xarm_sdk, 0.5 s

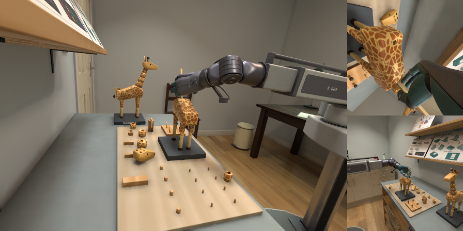R 738 31 240, 22 -90 -36, 92 32 -22, 18, tips 15 31 122, 21 65 123, 4 63 122, -13 64 120, -27 65 108. Camera 732 745 354, 4 -96 -28, -99 -7 10
arm.set_servo_cartesian([737.9, 30.6, 239.7, -149.0, 64.9, 137.4])
arm.set_gripper_position(166)
arm.move_thumb(15.0, 31.0, 121.6)
arm.move_index(21.0, 65.0, 122.6)
arm.move_middle(3.6, 63.4, 122.5)
arm.move_ring(-12.5, 63.9, 119.5)
arm.move_little(-27.5, 65.4, 108.0)

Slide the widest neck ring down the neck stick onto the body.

arm.set_servo_cartesian([740.0, 43.7, 266.2, -151.4, 63.7, 135.3])
arm.set_gripper_position(162)
arm.move_thumb(15.2, 30.7, 121.8)
arm.move_index(21.0, 63.9, 122.6)
arm.move_middle(3.6, 63.5, 122.5)
arm.move_ring(-12.5, 64.0, 119.5)
arm.move_little(-27.8, 65.7, 107.8)
